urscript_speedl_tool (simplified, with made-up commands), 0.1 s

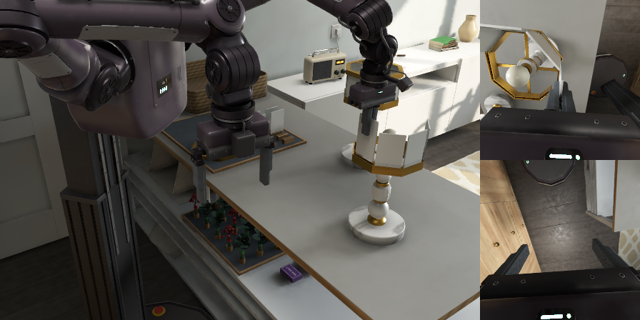R -13 433 703, 0 100 0, 88 0 47, 110. L 315 512 1094, 0 100 0, -86 0 -51, 2. Base. Camera 1594, 0 48 88, 100 1 0

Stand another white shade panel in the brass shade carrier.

right: speedl(in_tool([0.000, 0.000, 0.000, 0.00, 0.00, 0.00]), a=5)
right: rq_move(0)
left: speedl(in_tool([-0.012, -0.003, 0.001, 0.00, 0.00, 0.00]), a=5)
left: rq_move(255)
set_base([0.000, 0.000, 0.00])
